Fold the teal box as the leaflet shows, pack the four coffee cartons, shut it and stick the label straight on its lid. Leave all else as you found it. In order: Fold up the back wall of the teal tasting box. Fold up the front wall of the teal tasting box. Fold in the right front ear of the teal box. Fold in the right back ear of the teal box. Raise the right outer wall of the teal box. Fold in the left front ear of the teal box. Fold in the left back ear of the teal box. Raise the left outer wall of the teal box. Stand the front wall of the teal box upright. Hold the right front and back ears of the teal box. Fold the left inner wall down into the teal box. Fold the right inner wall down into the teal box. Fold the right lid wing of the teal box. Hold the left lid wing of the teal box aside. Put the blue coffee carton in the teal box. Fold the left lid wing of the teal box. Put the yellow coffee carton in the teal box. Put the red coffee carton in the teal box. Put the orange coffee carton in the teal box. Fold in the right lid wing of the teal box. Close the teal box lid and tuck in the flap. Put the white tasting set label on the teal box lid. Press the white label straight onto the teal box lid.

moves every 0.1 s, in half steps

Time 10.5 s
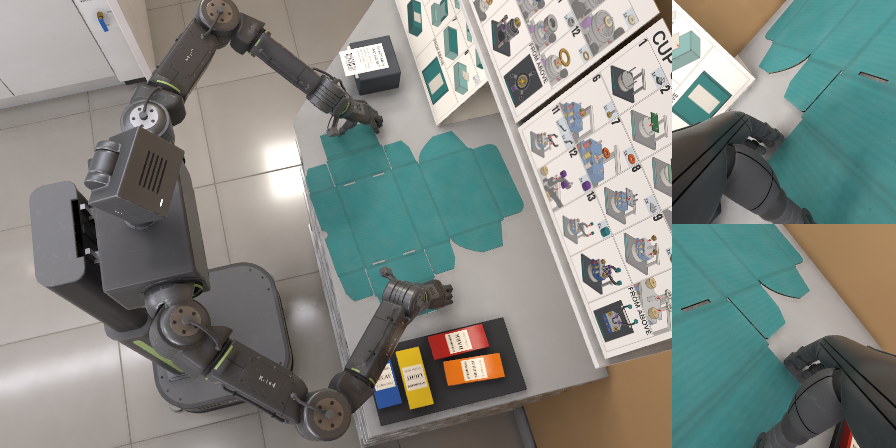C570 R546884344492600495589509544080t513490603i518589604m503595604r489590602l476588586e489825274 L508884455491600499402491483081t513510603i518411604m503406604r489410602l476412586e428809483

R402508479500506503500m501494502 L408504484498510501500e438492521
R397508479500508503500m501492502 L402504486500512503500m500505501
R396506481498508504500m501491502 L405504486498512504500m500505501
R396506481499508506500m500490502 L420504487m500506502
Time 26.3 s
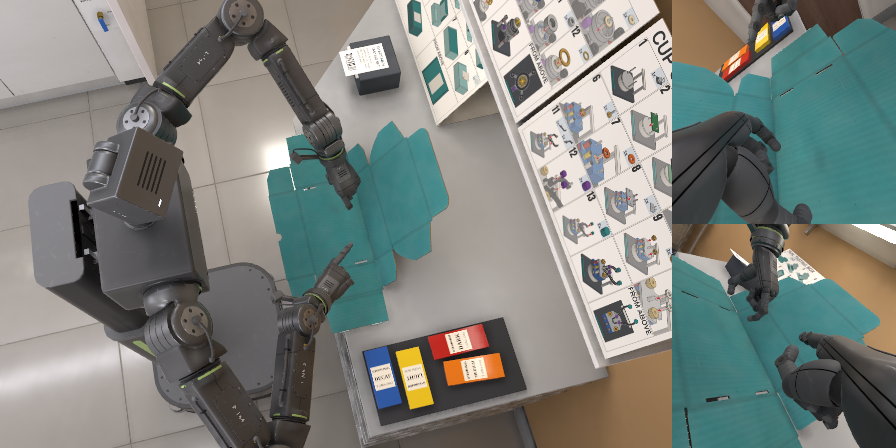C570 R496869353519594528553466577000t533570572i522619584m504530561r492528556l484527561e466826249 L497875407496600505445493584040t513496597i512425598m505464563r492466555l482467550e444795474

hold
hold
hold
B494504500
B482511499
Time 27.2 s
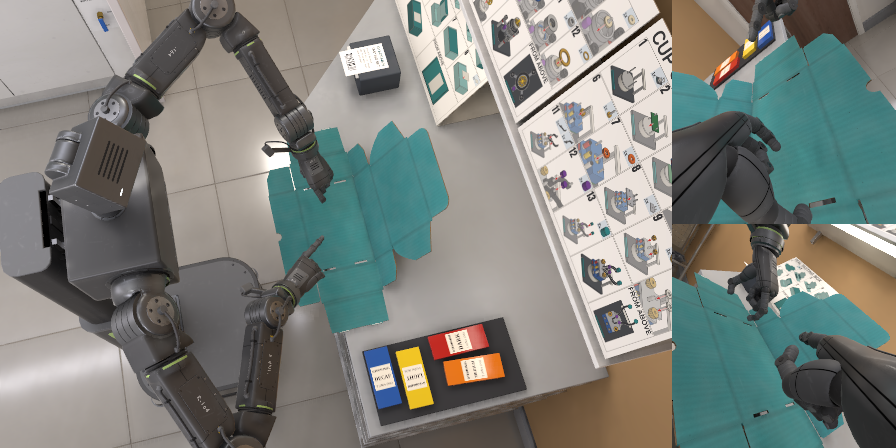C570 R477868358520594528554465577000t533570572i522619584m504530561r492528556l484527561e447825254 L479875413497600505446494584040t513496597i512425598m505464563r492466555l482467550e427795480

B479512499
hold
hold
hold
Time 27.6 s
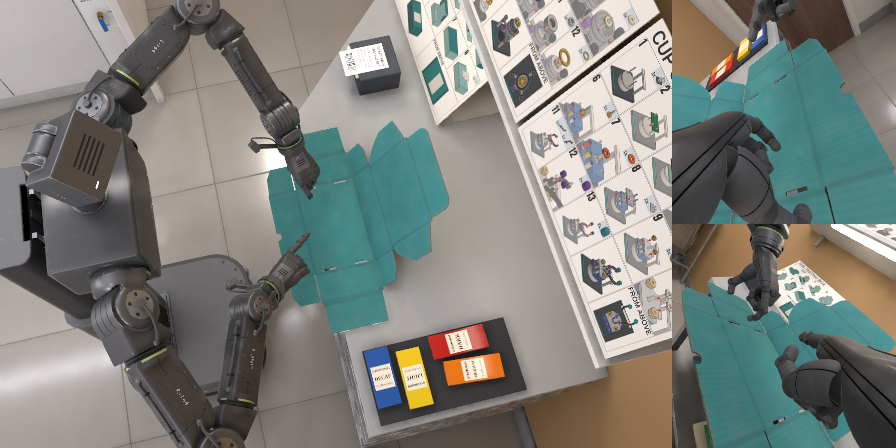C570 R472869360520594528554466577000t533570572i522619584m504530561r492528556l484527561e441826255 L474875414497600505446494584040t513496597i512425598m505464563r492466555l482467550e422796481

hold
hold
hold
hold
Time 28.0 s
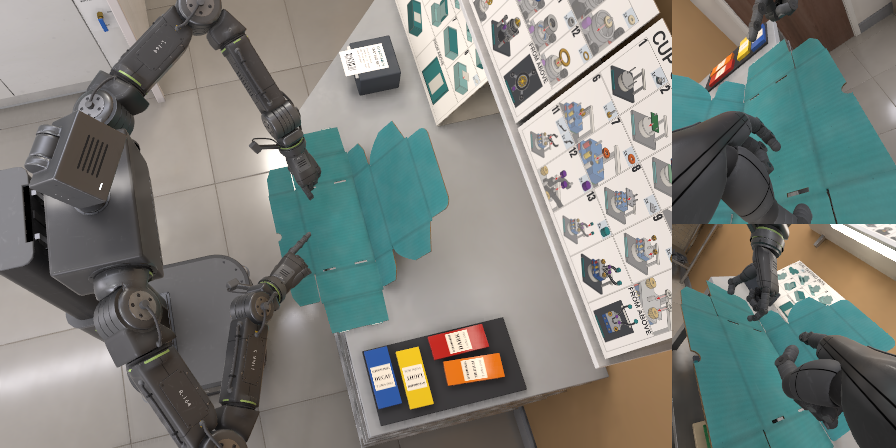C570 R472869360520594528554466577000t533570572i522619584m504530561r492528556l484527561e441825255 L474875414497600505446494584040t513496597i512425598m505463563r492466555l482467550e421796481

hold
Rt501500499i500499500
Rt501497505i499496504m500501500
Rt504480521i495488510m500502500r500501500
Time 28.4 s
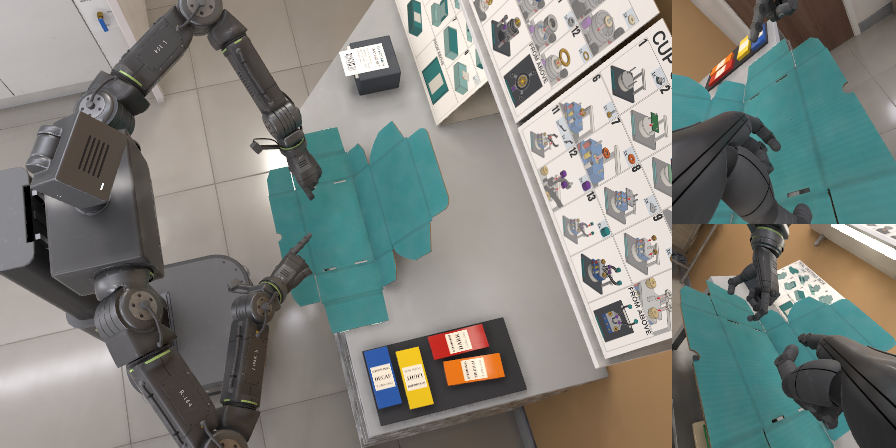C570 R473869360520594528554466577000t533569573i522616586m504530561r492528556l484527561e441826255 L475876414496600506446493584040t513496597i512425598m505464563r492466555l482467550e422796481

Rt495447534i493480515m501504501l500501497
Rt486434527i493478513m501505502r500503498l499503492
Rt479441511i496484508m501504501r500502500l498505490
Rt484463498m500503501r500502500l499504494
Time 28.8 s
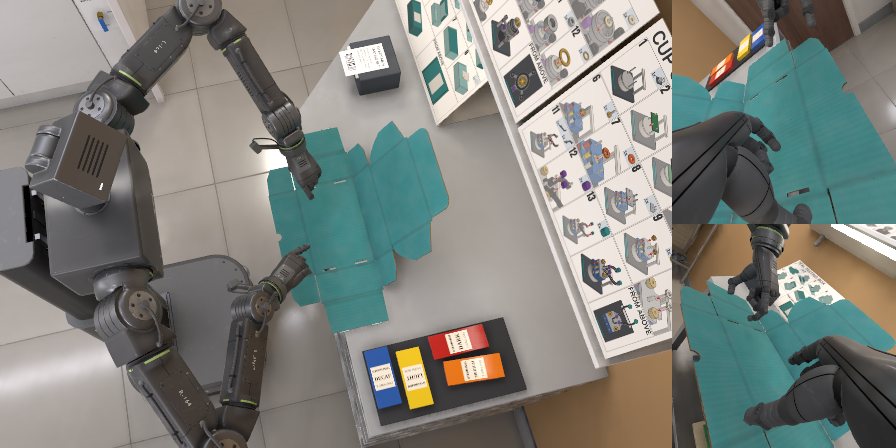C570 R473869360520594528554466577044t523507607i514592603m505535562r492530555l483530554e441826255 L474875414496600505446493584040t513496597i512425598m505464563r492466555l482467550e422796481

Rt490483496
Rr499503500l500501499
R496500501t498504501i500498501 L502500499500502500500t500498497i500502497
R488512504502502499500t499509499i499493501l500501499 L534512489500514500500t500495495i500505495
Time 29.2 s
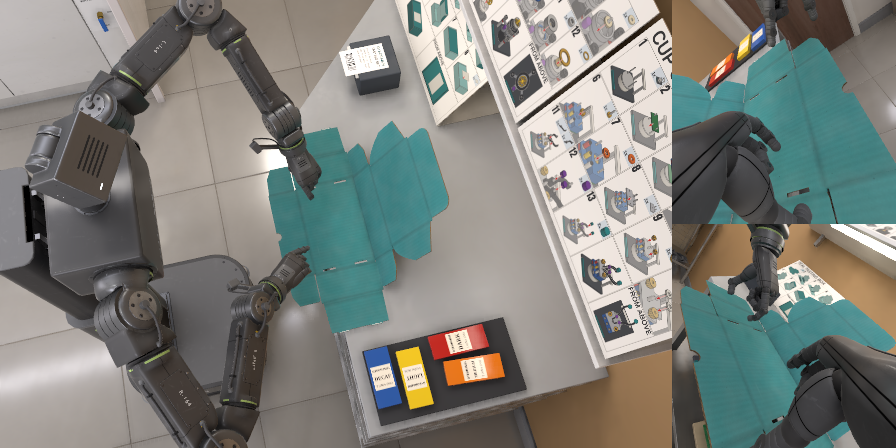C570 R472869360520594528554466577059t513491604i513588604m505536563r492533555l482532551e441826255 L475875414496600505446493584039t513496596i512426597m505463563r492466555l482467550e422796481

R476526508503506498500t500513495i500489496 L572528476502530499500t500493500i501507500m500500499r500500499l500500499
R468538511503508498500t500512489i500488492 L604540465502542499500t500499499i500501498m500500499r500499500l501500500
R467542512503510498500t500509489i500489488 L610542460500546500500t500498498i500500499m500499500r500499500
R471544514503508498500t500506500i500493499m500500499l500500499 L582542469499534498500t501490496i501509497m500500499r500500499l500500499
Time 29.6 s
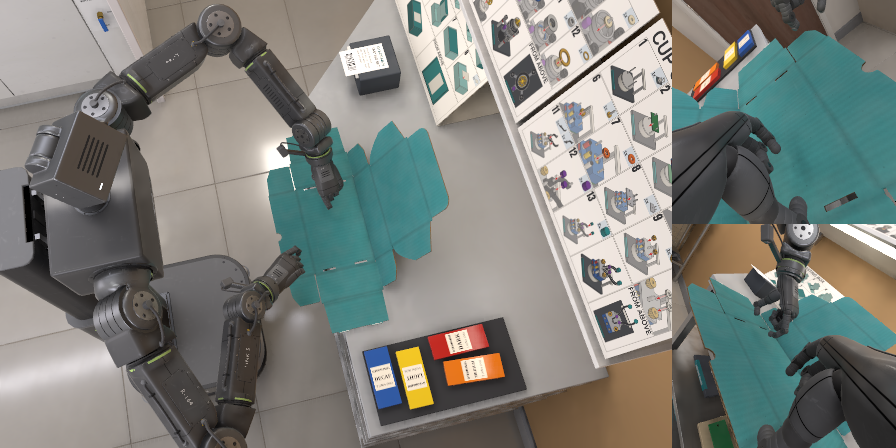C570 R468875362522593529557464574035t513507595i513572597m505536563r492534555l482533550e439832257 L490881409497600507465492593032t513491593i513430594m505463562r492466555l482467550e433805472

R478546514502508496500t500500499i500501499m500501500 L544542482499520498500t500501499i500500498m500500501r500501500l500500501
R484548515502508496500t500502497i500499499m499500500 L514544495t500499500i500501500l500500501
R489550516504508495500t500511495i501488495m500500498r500500499l501500499 L502544499t499505499i499495499r500500501l500500501
R494552515505510496500t501521494i503478492m500500497r500500497l501500498 L498532501
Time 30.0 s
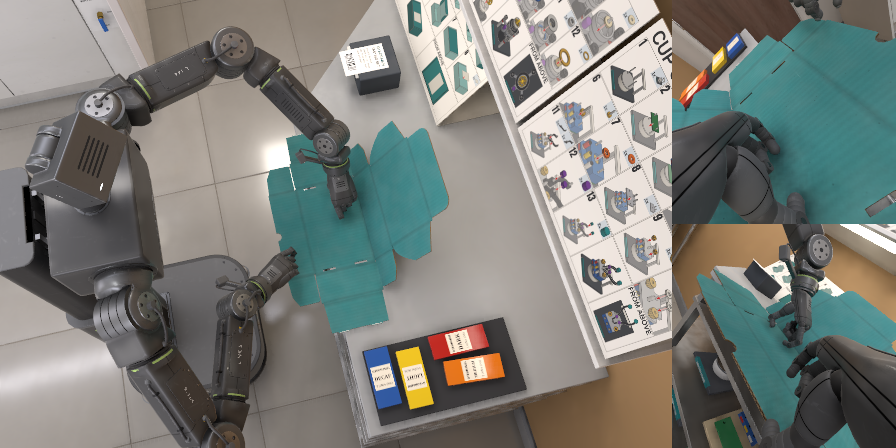C570 R465883364526592529559461570028t513512593i513567595m505537562r491534555l482533549e436840260 L496888406498600506474494596028t513489592i513434590m505463563r492467555l482467550e437813465

R499552516503508498500t500497499i500502497m500500501r500500501l500500501 Li499495502
R525538526502510499500t500490499m500500502
R550518543500510500500r500500502e530532547 Lt500502501i499493504
R547496562497508502500 Lt500503501i499492505
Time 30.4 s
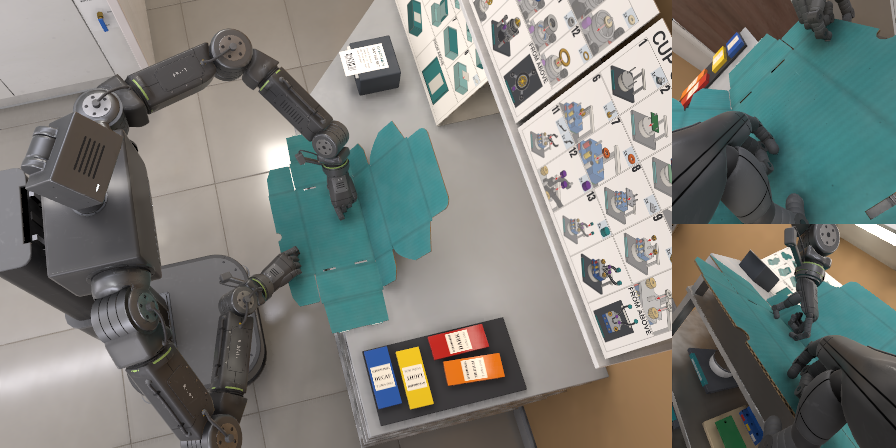C570 R469890368528591529563459566029t513511591i513568592m505537562r492533556l482533550e436847266 L496888406499600506473494596028t513490591i514434588m505463563r492466556l482467550e437814465

R519482576494504505500i499502500 Li498491505
R499470578493502508500 Li498490505
R495460571493500508500 Li498489505
R509446553t499501500 Lt500504500i498488505
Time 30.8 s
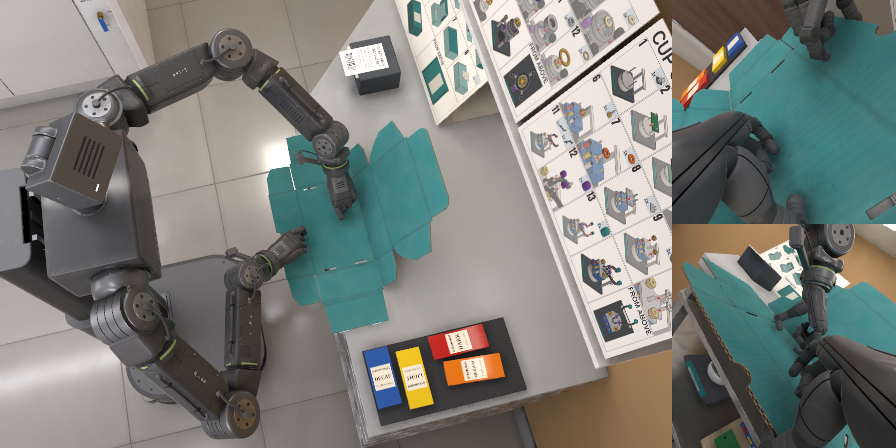C570 R470887379526593526566463566033t514508591i513570592m505537562r492533556l482533550e444853278 L496888406499600506473494596028t513490591i514434589m505463563r492466556l482467550e437814465

R528434534497498502500 Li498487505
R550432523t498503500e552466523 Li498486506
R567440520t497505499 Li498485506
R580462520 Lt500505500
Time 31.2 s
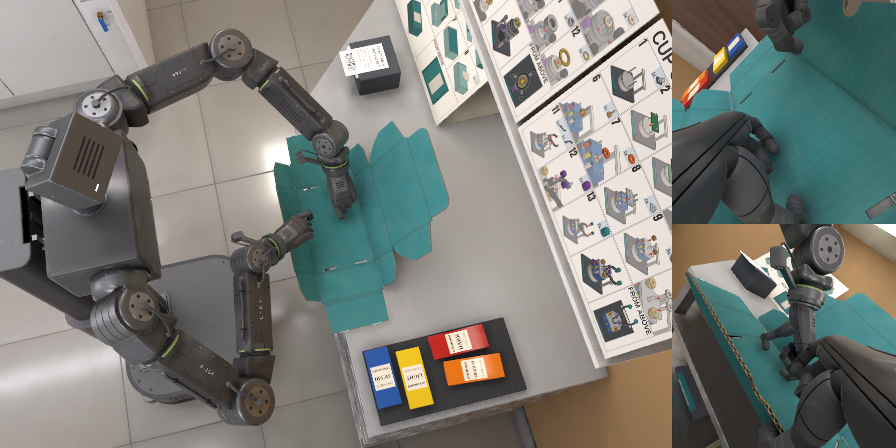C570 R476876385524594525566465567034t514507592i513570592m505537562r492533556l482533550e452849283 L496888406499600506473494596029t513490591i513434589m505463563r492466556l482467550e437814465

R586482521t497505499 Li498484505
R584502519500500500500t497504499
R575514517 Lt500504500
R546498501t497504498 Li498484504
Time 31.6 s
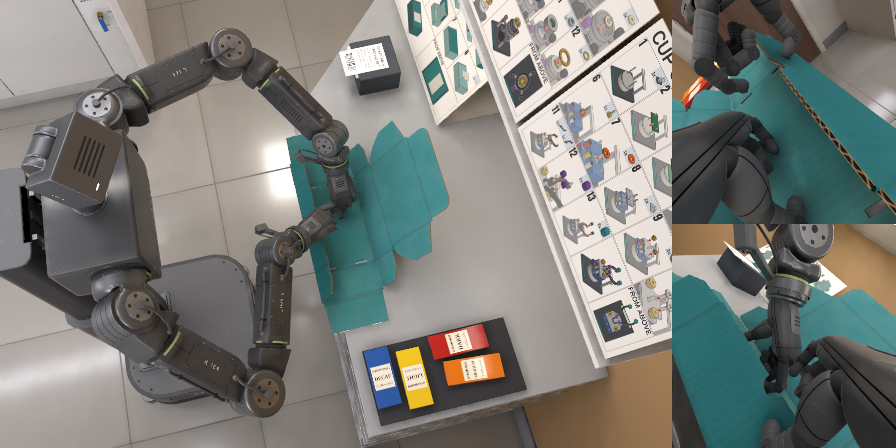C570 R489874388524594524566466567031t513509591i513570592m505537562r492533556l482533550e457846287 L496888406499600505473495596030t512491591i513434590m505463563r492466556l482467550e437814465

R515472484 Li497483504
R496450458502506503500
R492444439506510508500e491462442
R493444418511518514500t499499500e481456424 Li498483504
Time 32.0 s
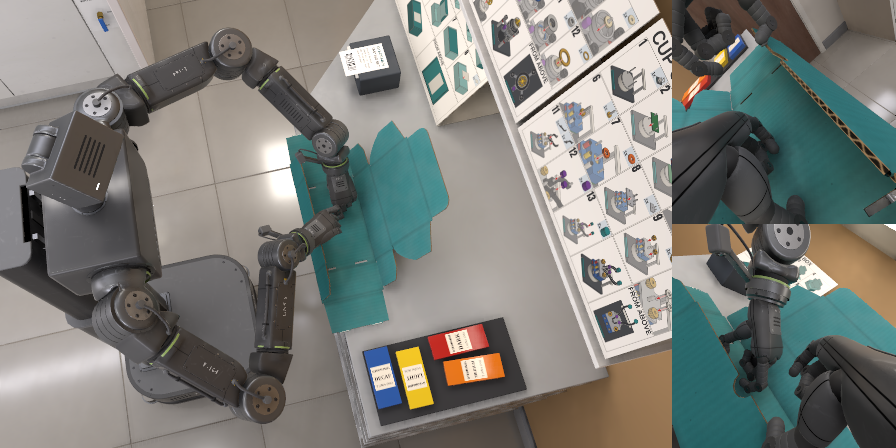C570 R490868383523594525568466565029t511512590i513570592m505537562r492533556l482533550e457842282 L496888407499600505473495596030t512491591i513433590m505463563r492466556l482467550e437814465

R493448408514520519500t501498501 Le505504494
R495464426510516517500t502497501 Li498482504
R497482460
R500494487501504504500 Lt501505500
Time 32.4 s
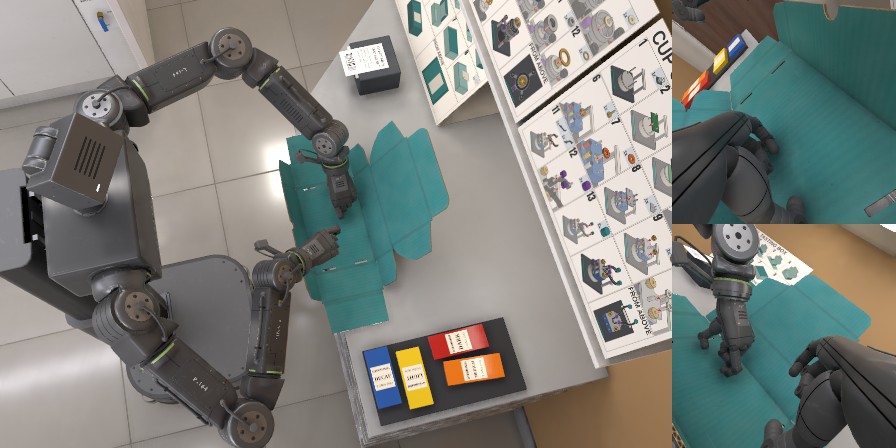C570 R489861371517594529577469556031t512509591i513570592m505537562r492533556l482533550e453835270 L496888407499600505473495596030t512491591i513433590m505463563r492466556l482467550e437813465

hold
hold
R508510457505510504500 Li497481503
R512520416510518510500
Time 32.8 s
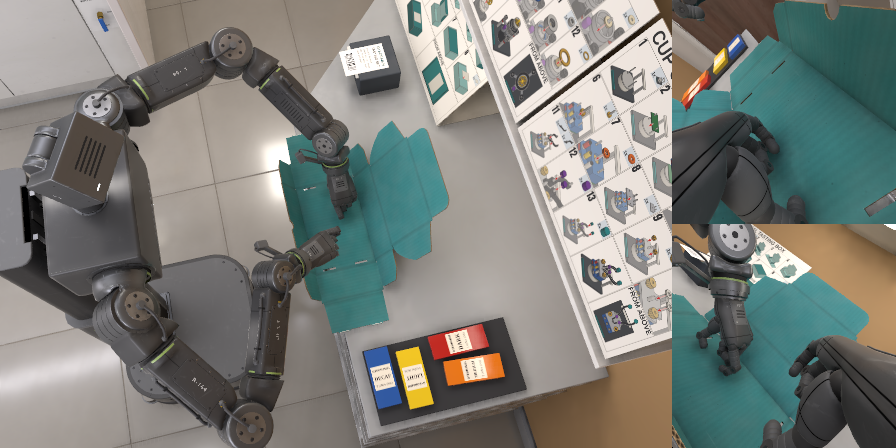C570 R489861369517594529578469554032t512509591i513570592m505537562r492533556l482533550e452835269 L496888407499600505473495596030t513491591i514433590m505463563r492466556l482467550e437813465

R515526384512526513500 Lt500505499
R515528376514526515500 Li497481503
R515532379512526513500
R510540390512524513500
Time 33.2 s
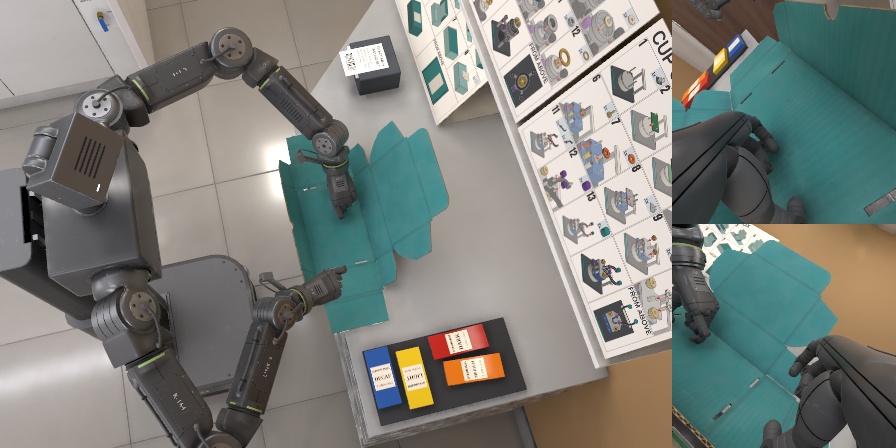C570 R492866349514593535588472539032t512509591i513570592m505537562r492533556l482533550e438826254 L496888407499600505473495596032t512492591i513432590m505463563r492466556l482467550e437813465

R499566426509518508500 Lt501504499
R486590468e474510492
R479590516
R481572549 Lt501503499
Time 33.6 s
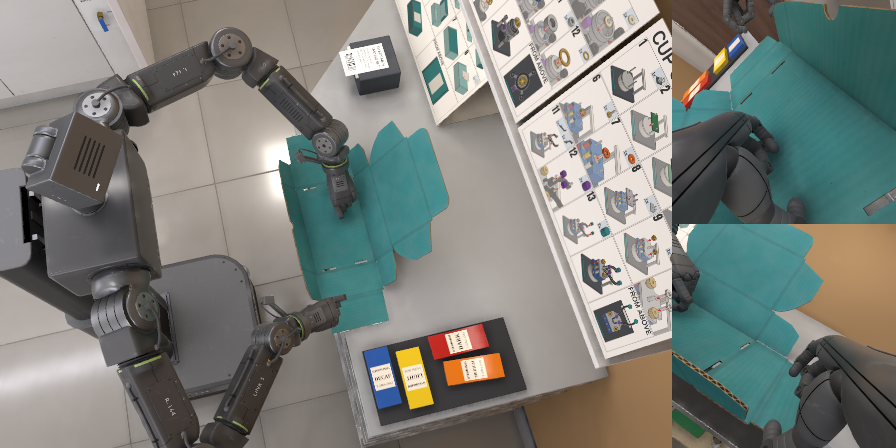C570 R490878340514592537592474531032t512509591i513570592m505537562r492533556l482533550e432825251 L496888407499600505473495596032t512492591i513432590m505463563r492466556l482467550e437813465

R504540562498496501500
R528516561498492501500
R549490556500486500500
R558478554500480500500 Lt502502499
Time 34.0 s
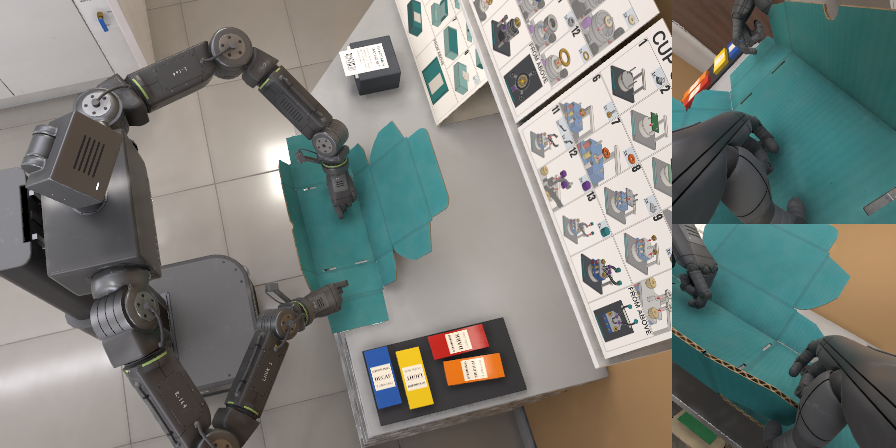C570 R493883350512592537590474534032t512509591i513570592m505537562r492533556l482533550e438835258 L496888407499600505473495596032t512492591i513432589m505463563r492466556l482467550e437813465

R554474562500476500500
R542476573500474500500t501500500
R521482582500474500500
R503488585500474500500e551506552
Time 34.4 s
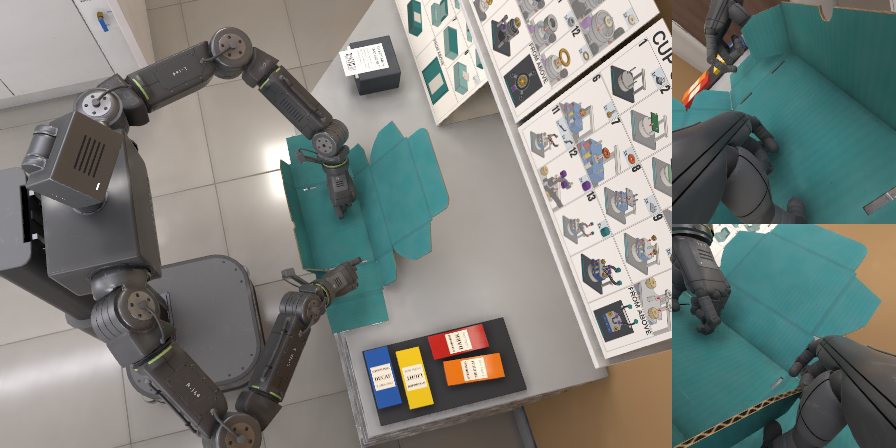C570 R500879362506592539584474548032t512509591i513570592m505537562r492533556l482533550e448835266 L496888407499600505473495596032t513492591i513432589m505463563r492466556l482467550e437813465

R484498582500474500500t501500500e541510549
R469506576502476499500e532512543
R452516563502476499500t502500500e517516532
R444520549500476500500
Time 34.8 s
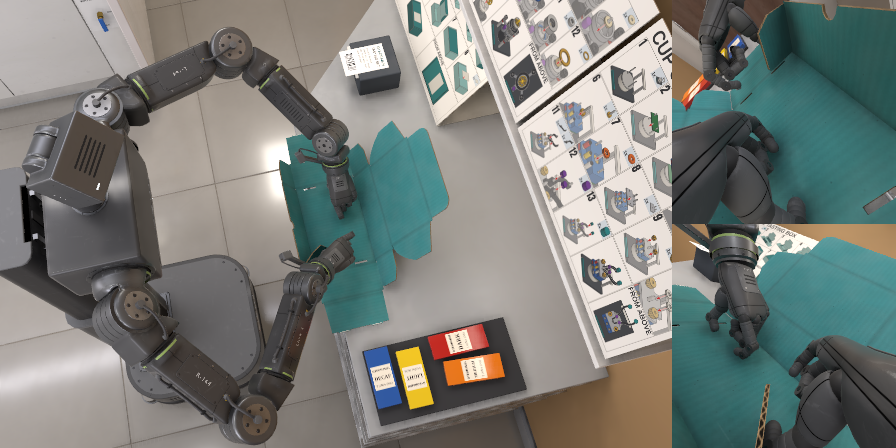C570 R496879375501592539577474558032t512509591i513570592m505537562r492533556l482533550e454837273 L496888407499600505474495596032t513492591i513432589m505463563r492466556l482467550e437813465

R457516530500482500500 Li498483504
R483508510500494500500
R526494478500510500500
R562486446500526500500 Li497483504
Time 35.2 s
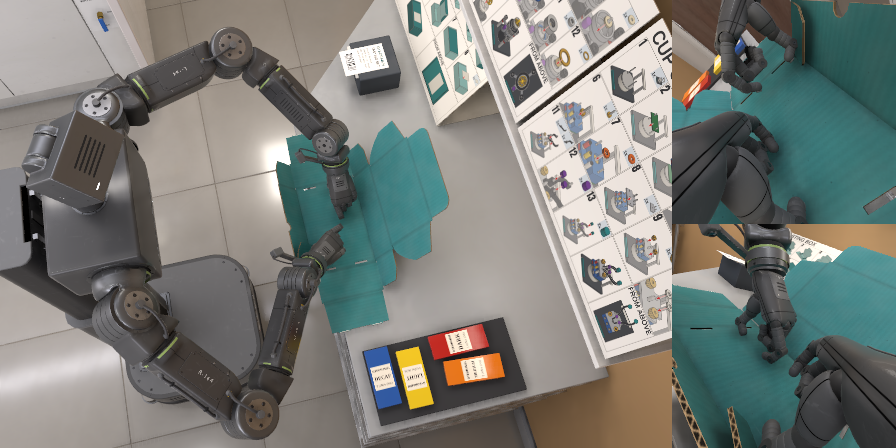C570 R490881379498592539572474564032t514509591i513570592m505537562r492533556l482533550e454838275 L496888407499600505474495596032t513492591i513431589m505463563r492466556l482467550e437813465

R570486413500532500500
R559494391501534502500
R542504386496532505500t499500500 Li497484504
R537510392492530509500
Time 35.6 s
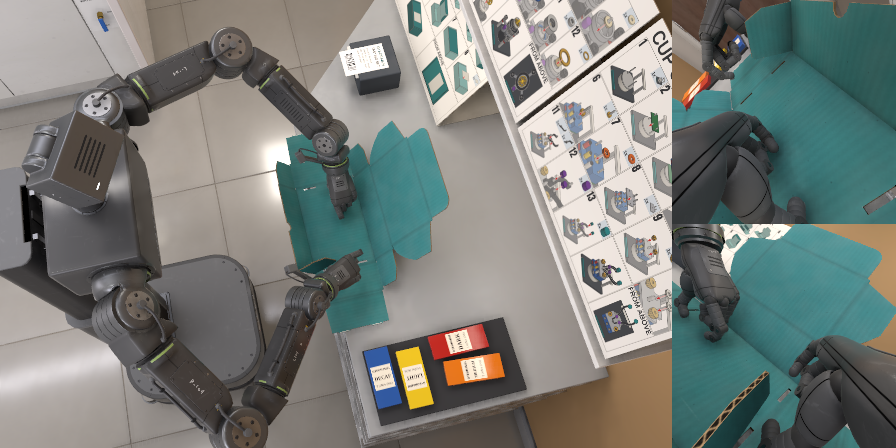C570 R501879362505592539583475549032t514509591i513570592m505537562r492533556l482533550e449834266 L496888407499600505474495596032t513492591i513432589m505463563r492466556l482467550e437813465

R545516409485526516500
R557518425481526524500
R569518441479524528500
R576520455478520527500
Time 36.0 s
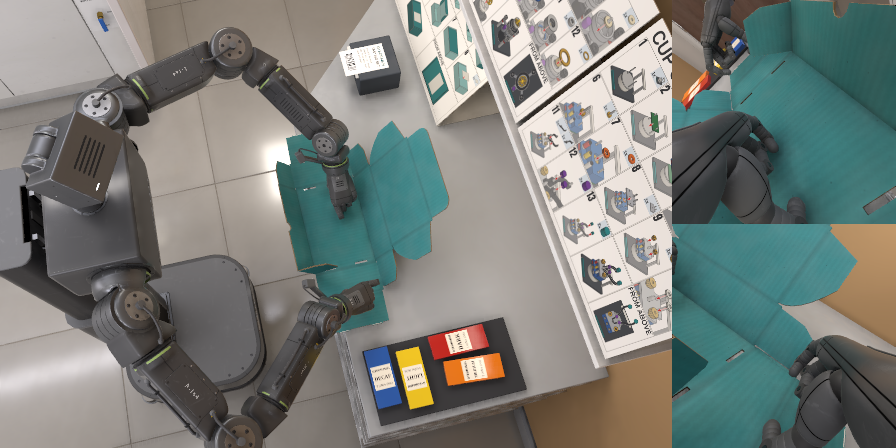C570 R510882347499596529592490537032t513509591i513570592m505537562r492533556l482533550e449830263 L496888407499600505474495596032t513492591i513432589m505463563r492466556l482467550e437813465

R588520487484514519500e551498552 Lt502502500
R590520517e555508567
R552518553e544514562
R500514570499500498500
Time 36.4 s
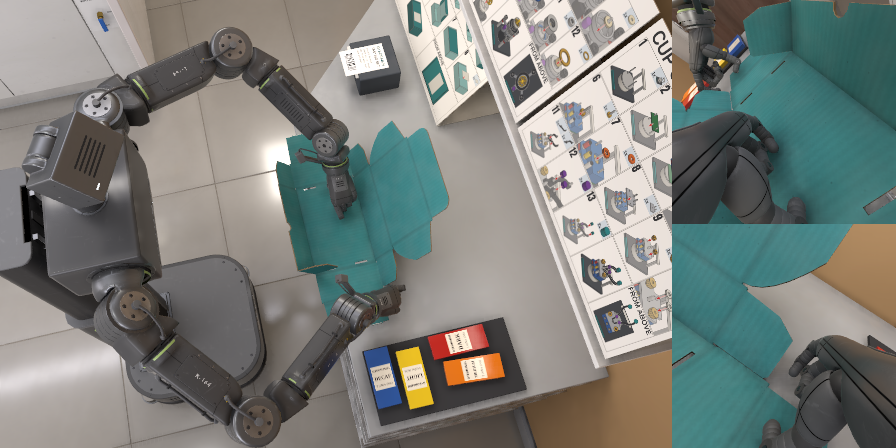C570 R523885348491597523595501531032t513509591i513570592m505537562r492533556l482533550e458830273 L496888407499600505474495596032t513492591i513432589m505463563r492466556l482467550e437813465

R451504551
R427492522 Li497484505
R418480517
R418476531i501497500 Li497484504
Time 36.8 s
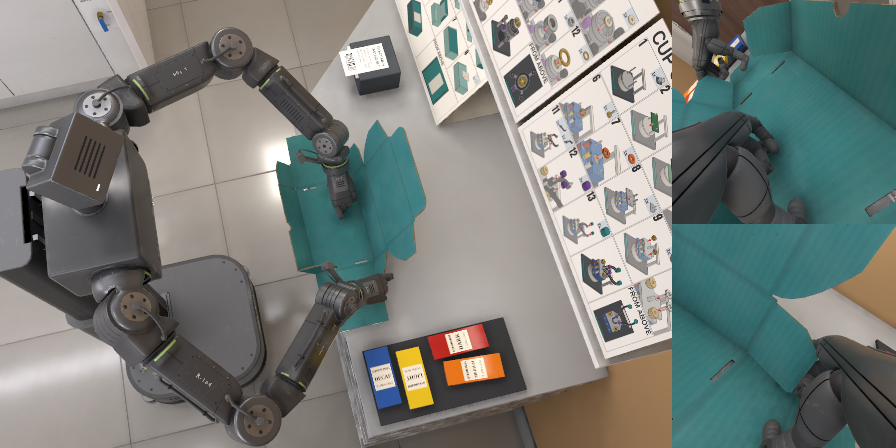C570 R513884354493597523595499531032t513509591i512571592m505537562r492533556l482533550e456832272 L496888406499600505474495596033t513493591i513433590m505463563r492466556l482467550e437813465

R432474556
R447480572 Li497483504
R465490584i500499500
R485502586
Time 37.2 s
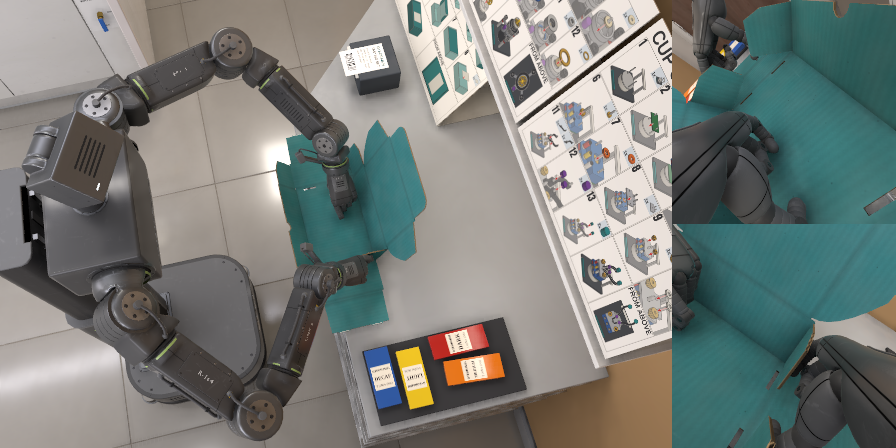C570 R503880365493597523595500531032t513509591i513570592m505537562r492533556l482533550e458835276 L496888407499600505474495596032t513493591i513432589m505463563r492466556l482467550e437813465

R506518585e531524574
R522528576e528520574
R521524552
R512508523
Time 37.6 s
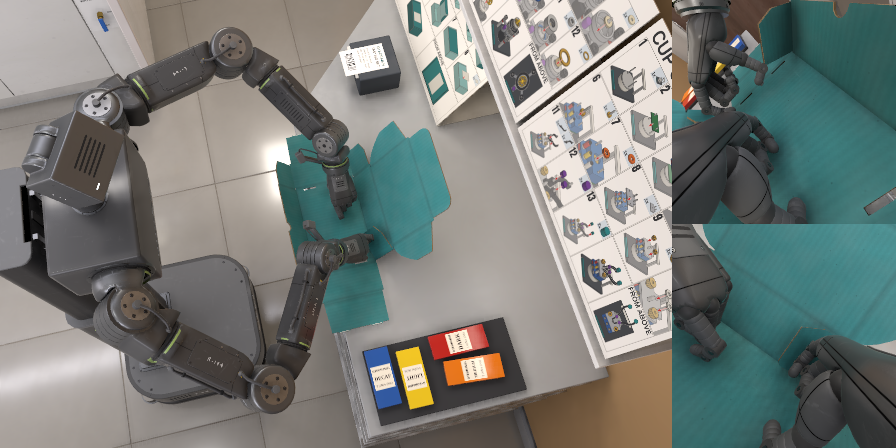C570 R505883377492597523595500532031t513509591i513569592m505537562r492533556l482533550e462838288 L496888407499600505474495596032t513493591i513432589m505463563r492466556l482467550e437813465

R501472492 Lt502502500
R494436469i500501500
R488404464
R481396462
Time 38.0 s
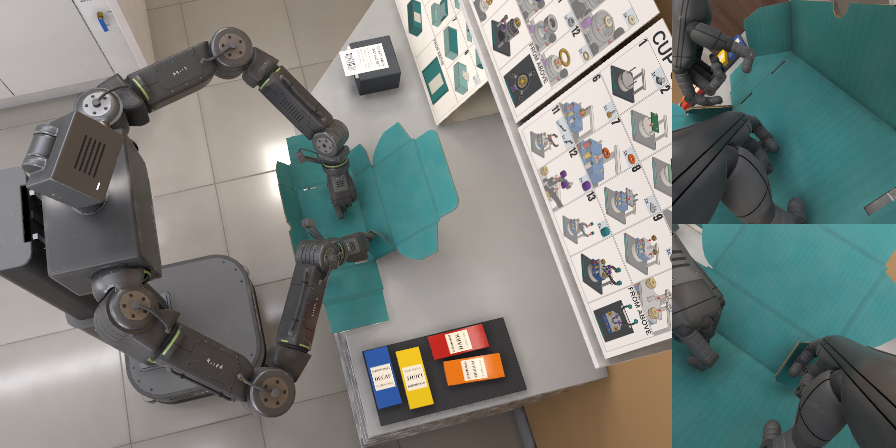C570 R504875375493597523595500531031t513509591i513569592m505537562r492533556l482533550e463835285 L496888407499600505474495596032t513493591i513432589m505463563r492466556l482467550e437813465

R485420439i500501500
R487456410e468456417 Lt503502500
R491484384e447456399
R492498376e435454396
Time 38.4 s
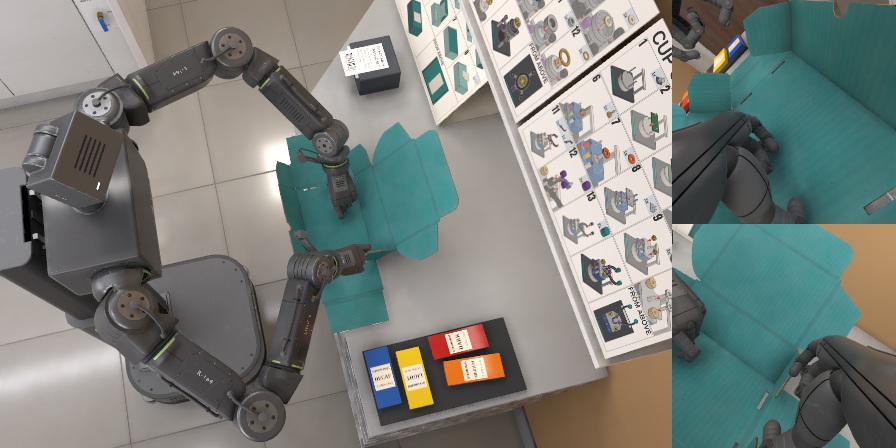C570 R502864364493597523595499531032t513509591i513570592m505537562r492533556l482533550e458827272 L496888407499600505474495596032t513492591i513432589m505463563r492466556l482467550e437813465

R490506383498498494500
R487512400497498490500
R489512436497498490500
hold
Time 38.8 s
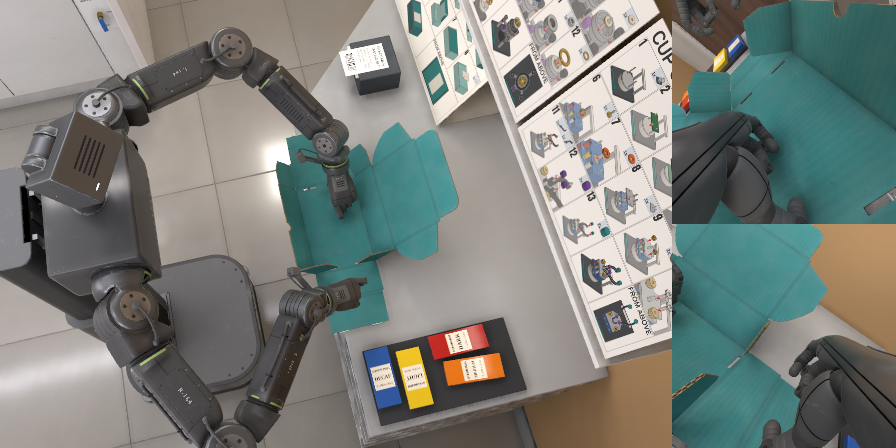C570 R500865344498597522594495532032t513509591i513570592m505537562r492533556l482533550e447821258 L496888407499600505474495596032t513493591i513432589m505463563r492466556l482467550e437813465

hold
hold
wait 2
R503502500
R504502499 Lt503502501
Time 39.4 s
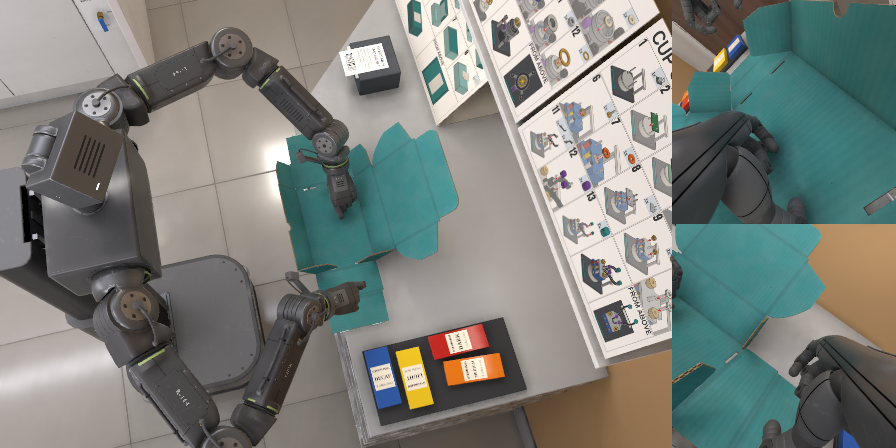C570 R499866343498598522594494533032t513509591i513570592m505537562r492533556l482533550e446821257 L496888407499600505474495596032t513493591i513432589m505463563r492466556l482467550e437813465

hold
R504502499
hold
Li497484504
hold
R498508494498498494500
